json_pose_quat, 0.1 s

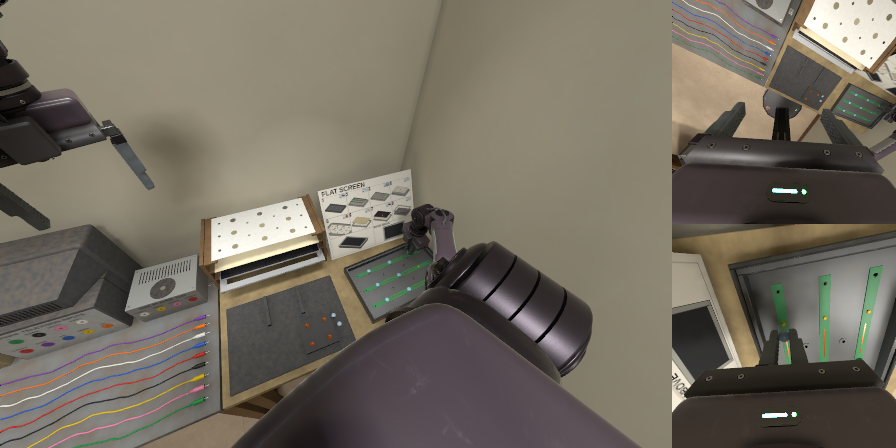R 313 -663 41, 0 0 -100, -93 38 0, 14. L 512 24 604, 0 0 -100, 0 -100 0, 110. Base. Head -43 47. Camera 114 -58 806, 50 -46 -73, -68 -73 0
{"right": {"position": [0.313, -0.663, 0.041], "rotation": [0.001, -0.558, 0.830, 0.000], "gripper": 0.014}, "left": {"position": [0.512, 0.024, 0.604], "rotation": [0.001, -1.000, 0.000, 0.001], "gripper": 0.110}, "base": [0.000, 0.000, 0.000], "head": [-0.748, 0.821]}

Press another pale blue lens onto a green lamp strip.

{"right": {"position": [0.311, -0.667, 0.032], "rotation": [0.001, -0.559, 0.829, 0.000], "gripper": 0.000}, "head": [-0.746, 0.821]}
